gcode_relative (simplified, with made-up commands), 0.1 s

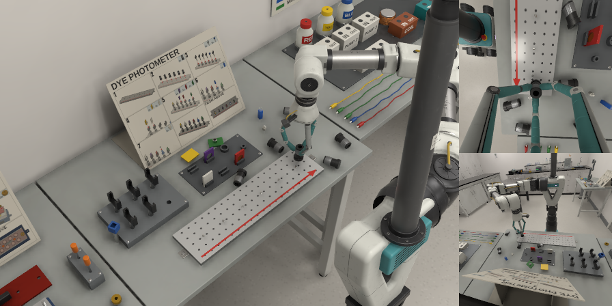R 496 -237 76, 0 0 -100, 90 -43 0, 19, tips 0 -14 199, 14 9 199, -15 9 199. Base. Camera -278 704 1406, 51 -43 -75, -65 -76 0

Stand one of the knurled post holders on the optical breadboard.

G91 G1 X-1.6 Y3.4 Z0.1 A0.3 B-0.2 C10.1 S4.2
